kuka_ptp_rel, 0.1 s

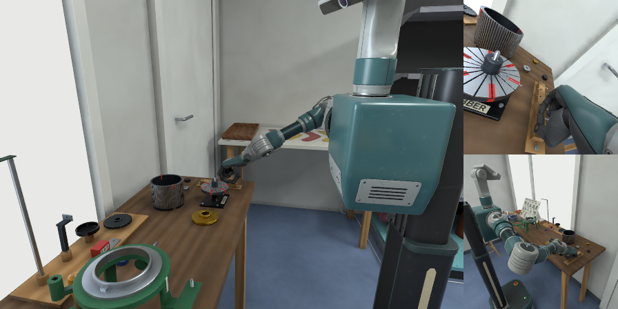R joints 99 100 -128 120 -158 36 -108, 434 -420 21, 19 -4 -98, 96 -22 19, 0, tips 18 40 106, 19 54 108, 6 43 74, -10 40 66, -21 39 59. Torso joints 648. Base. Camera 236 613 469, 16 -94 -29, -99 -17 0

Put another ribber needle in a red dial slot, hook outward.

PTP_REL {A1 -0.02, A2 -0.06, A3 -0.09, A4 -0.16, A5 -0.09, A6 -0.16, A7 0.10}
GRIP(0.1)
SET_thumb({thumb_x 0.0, thumb_y 2.3, thumb_z -0.8})
SET_index({index_x 1.1, index_y -2.4, index_z -0.8})
SET_middle({middle_x 0.0, middle_y -0.1, middle_z -1.2})
SET_ring({ring_x 0.0, ring_y -0.1, ring_z -1.0})
SET_little({little_x -0.3, little_y 0.1, little_z -1.1})
